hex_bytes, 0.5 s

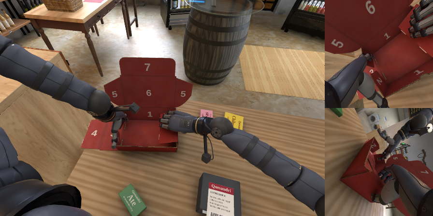R 40 562 371, -22 82 53, -95 -29 6, 58, tips 15 14 124, 20 90 125, 3 84 125, -13 77 122, -28 80 109. L -167 554 327, 0 93 -36, -3 -36 -93, 96, tips 15 36 106, 21 -129 107, 5 -130 108, -13 -131 105, -31 -124 85. Base. Head 20 50. Camera 1423, 0 77 64, 100 0 0

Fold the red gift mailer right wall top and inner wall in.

8008008008008008008E580080080080080080080080080080080080080080080086C83A9016D08F0767000800800800800800800800800800800800800800800800800800800800800
